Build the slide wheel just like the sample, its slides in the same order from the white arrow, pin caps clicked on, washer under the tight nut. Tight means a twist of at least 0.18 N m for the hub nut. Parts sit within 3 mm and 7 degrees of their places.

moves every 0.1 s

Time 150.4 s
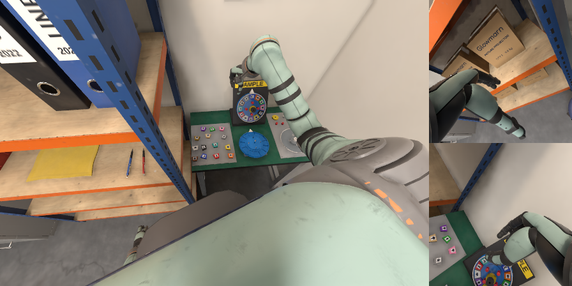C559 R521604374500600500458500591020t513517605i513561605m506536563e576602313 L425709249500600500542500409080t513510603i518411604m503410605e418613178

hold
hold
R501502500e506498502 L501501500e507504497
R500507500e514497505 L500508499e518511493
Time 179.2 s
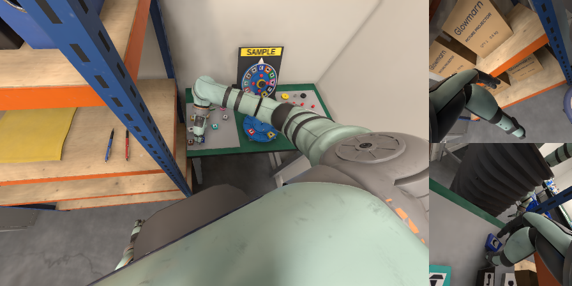C564 R491646329500600500473500404020t513517604i513563606m505537562e558596320 L429707239500600500542500409080t513510603i518411604m503410605e447612166

R501500499500501500500
hold
hold
R500499499t500503500i500496500
Rt500505500i500493500
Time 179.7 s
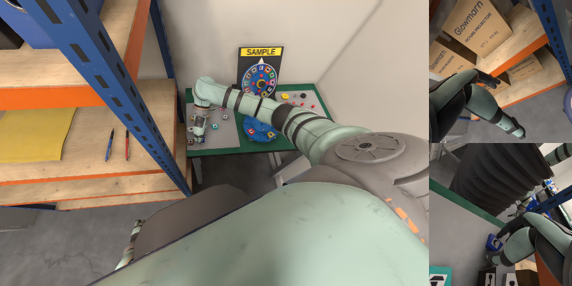C563 R491647328500600500472500404018t513518604i513561606m505537562e559596320 L429707239500600500542500409080t513510603i518411604m503410605e447612166

hold
Rt500504500i500493499
Rt500504500i501493499
Rt500499500i500498500
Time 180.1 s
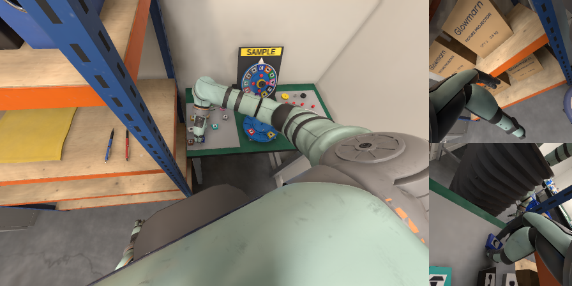C563 R491647328500600500472500404012t513521605i513555605m505537562e559596320 L429707239500600500542500409080t513510603i518411604m503410605e447612166

Rt500504499i501495499
Rt501509498i501491498m500500497
R500497500t501512497i502489497
R500489500500503500500i501490497
